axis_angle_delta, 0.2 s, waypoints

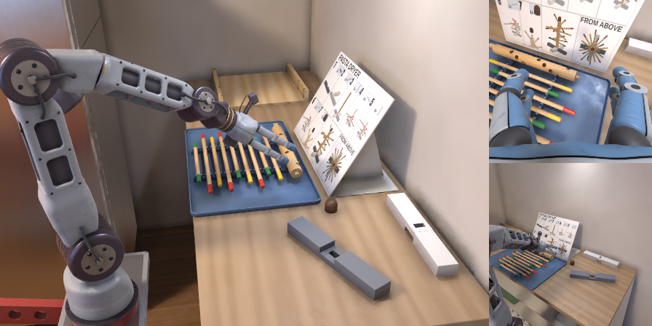R 771 198 136, 74 27 -61, 37 -93 4, 126, tips 18 -72 147, 18 73 147, -18 73 147, -18 -73 147. Camera 568 -958 722, 10 87 -48, 99 -13 -4

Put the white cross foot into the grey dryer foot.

position: 2.9 -3.0 -0.5; rotation: -0.93 0.37 0.00 8.3; gripper: 11.3; thumb: 0.0 1.0 0.0; index: 0.0 -1.0 0.0; middle: 0.0 -1.0 0.0; ring: 0.0 1.0 0.0
